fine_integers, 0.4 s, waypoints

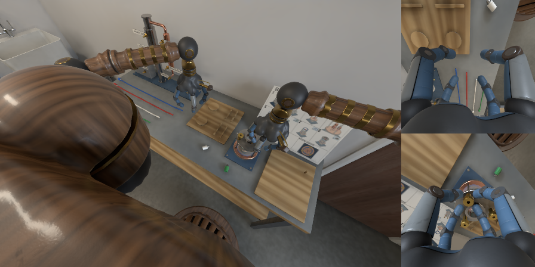R 537 39 1027, 0 0 -100, 6 100 0, 40, tips 0 -30 179, 30 0 179, 0 30 179, -30 0 179. L 533 448 1048, 0 0 -100, -64 -76 0, 84, tips 0 52 179, 52 0 179, 0 -52 179, -52 0 179. Camera 93 47 1611, 45 35 -82, 61 -79 0
53736,3866,102691,-926,-31371,44,4021,0,-2989,17891,2961,-21,17886,34,2992,17914,-2983,22,17908,53342,44833,104837,29474,-10764,-6,8401,0,5179,17900,5183,-12,17943,-7,-5182,17893,-5153,-44,17885

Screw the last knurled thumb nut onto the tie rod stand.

53743,3912,102708,10860,-29433,46,4072,0,-3053,17879,3035,-18,17881,35,3001,17940,-3017,5,17909,53370,44861,104833,29475,-10763,7,8435,0,5185,17897,5194,-20,17937,-7,-5239,17869,-5163,-44,17879
